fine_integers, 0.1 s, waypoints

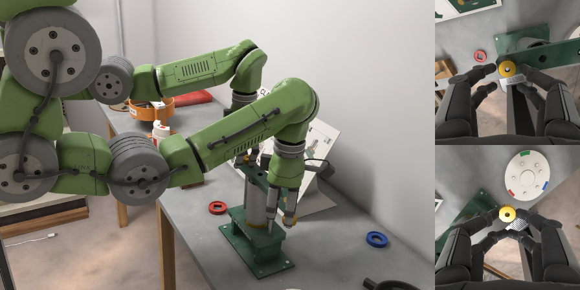R 475 -222 231, 0 0 -100, -69 -72 0, 23, tips 19 -19 146, 18 20 146, -18 6 141, -18 -6 142. L 509 4 245, -1 -1 -100, -24 -97 1, 36, tips 18 26 147, 18 -26 147, -18 -26 146, -18 25 146. Base. Camera 23 -776 756, 42 78 -46, 89 -46 2
47517,-22202,23137,29124,-11755,6,2307,1876,-1948,14587,1842,1959,14630,-1842,556,14126,-1842,-585,14155,50864,358,24540,31090,-3846,-63,3610,1827,2608,14665,1842,-2602,14676,-1842,-2583,14634,-1842,2519,14628,0,0,0

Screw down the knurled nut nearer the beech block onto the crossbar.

47595,-22178,23148,29118,-11781,1,826,1868,-280,13919,1992,-641,13530,-1842,-400,13674,-1842,311,13755,51114,-898,24540,30475,7404,-118,3596,1826,2591,14663,1842,-2651,14670,-1842,-2575,14630,-1842,2450,14621,43,15,0
